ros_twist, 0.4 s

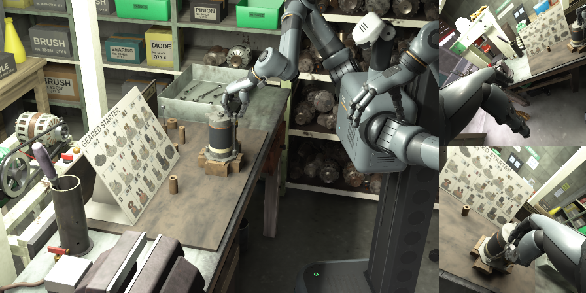R 491 -74 1027, 4 -3 -100, 91 -40 5, 19, tips 16 29 124, 25 64 124, 6 65 124, -13 40 66. L 207 422 1249, 0 1 -100, -100 0 0, 96, tips 17 13 122, 29 -106 123, 6 -107 125, -18 -107 121. Base. Camera 675 1584 1848, -7 -87 -49, -100 8 -1

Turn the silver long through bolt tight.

right_twist: {linear: {x: -0.003, y: -0.006, z: 0.001}, angular: {x: -0.01, y: 0.00, z: 1.88}}
right_gripper: {position: 0.018}
right_thumb: {thumb_x: 0.000, thumb_y: 0.000, thumb_z: 0.000}
right_index: {index_x: 0.000, index_y: 0.000, index_z: 0.000}
right_middle: {middle_x: 0.000, middle_y: 0.000, middle_z: 0.000}
right_ring: {ring_x: 0.000, ring_y: 0.000, ring_z: 0.000}
left_twist: {linear: {x: 0.000, y: 0.000, z: 0.000}, angular: {x: 0.00, y: 0.00, z: 0.00}}
left_gripper: {position: 0.096}
left_thumb: {thumb_x: 0.000, thumb_y: 0.000, thumb_z: 0.000}
left_index: {index_x: 0.000, index_y: 0.000, index_z: 0.000}
left_middle: {middle_x: 0.000, middle_y: 0.000, middle_z: 0.000}
left_ring: {ring_x: 0.000, ring_y: 0.000, ring_z: 0.000}
cmd_vel: {linear: {x: 0.000, y: 0.000}, angular: {z: 0.000}}
